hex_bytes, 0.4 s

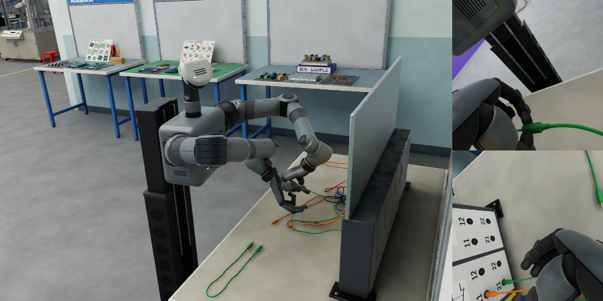R 228 734 1273, 97 21 -15, -26 87 -43, 37, tips 17 20 123, 26 73 124, 6 73 125, -13 40 67. L 209 831 1505, -6 100 4, 99 7 -10, 0, tips 17 -33 107, 25 -55 108, 6 -44 64, -14 -42 56. Base. Camera 921, -2 39 92, 100 6 0

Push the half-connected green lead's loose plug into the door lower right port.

5B272D80588F7428429D98008008008008008008008008008008008006569F46C4923797185FE7800800800800800800800800800800800800800800800
